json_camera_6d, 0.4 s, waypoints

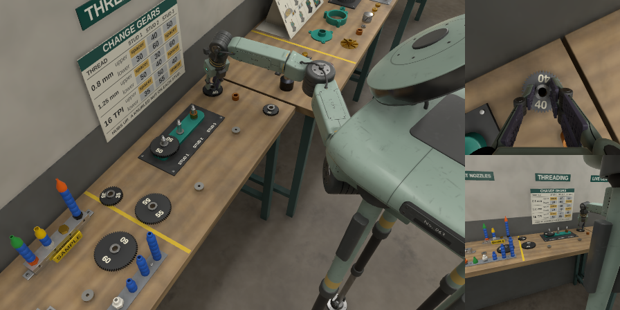R -82 -290 1544, -18 40 90, 84 -41 35, 28. Base. Camera 1015, 0 -65 -76
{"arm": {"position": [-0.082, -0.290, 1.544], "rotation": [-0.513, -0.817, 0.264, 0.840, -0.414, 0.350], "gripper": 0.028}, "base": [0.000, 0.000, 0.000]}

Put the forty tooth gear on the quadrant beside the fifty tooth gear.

{"arm": {"position": [-0.128, -0.267, 1.398], "rotation": [-0.588, -0.778, 0.222, 0.781, -0.474, 0.407], "gripper": 0.017}, "base": [0.000, 0.000, 0.000]}
